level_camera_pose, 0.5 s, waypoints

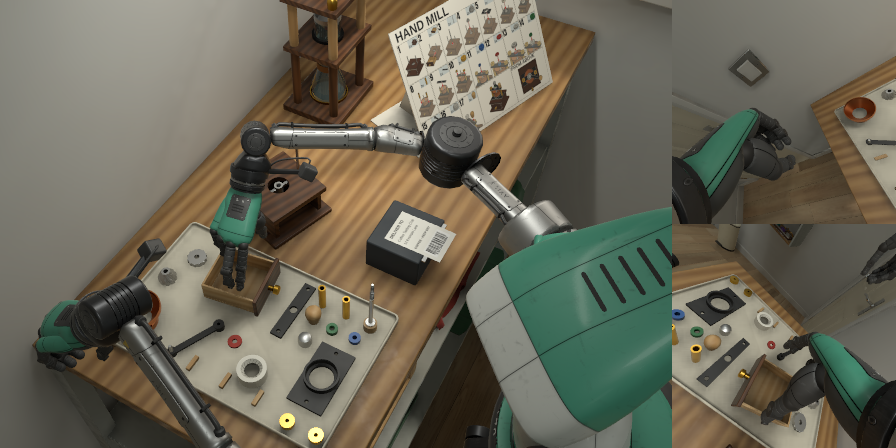R -161 1039 760, 0 100 0, -35 0 -94, 96, tips 15 -12 123, 23 106 124, 6 106 125, -10 40 66, -22 39 60. L -347 894 497, 0 100 0, 93 0 -38, 16, tips 15 -32 124, 21 -62 125, 4 -62 125, -13 -63 122, -28 -65 109. Base. Camera 2004, -1 78 63, 100 1 0
R460760440500600500465500406096t500500500i500500500m500500500r500500500l500500500 L413724374500600500593500462016t500500500i500500500m500500500r500500500l500500500 B500500500

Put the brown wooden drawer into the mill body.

R460776440499600501464500407096 Lr500499500l500501500
